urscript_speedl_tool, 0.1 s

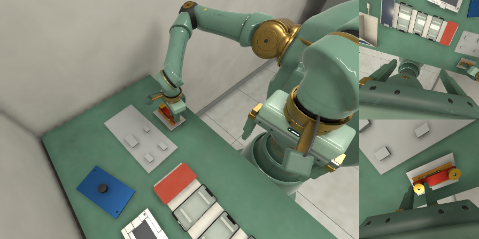R -48 603 432, 0 100 0, -49 0 87, 26. L 167 331 145, 0 100 0, -69 0 72, 110. Base. Camera 657, -4 82 57, 100 5 0

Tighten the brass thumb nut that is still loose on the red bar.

speedl(in_tool([-0.003, -0.003, 0.001, -0.02, -0.03, 2.19]), a=5) # right
rq_move(220) # right
speedl(in_tool([0.000, 0.000, 0.000, 0.00, 0.00, 0.00]), a=5) # left
rq_move(0) # left
set_base([0.000, 0.000, 0.00])
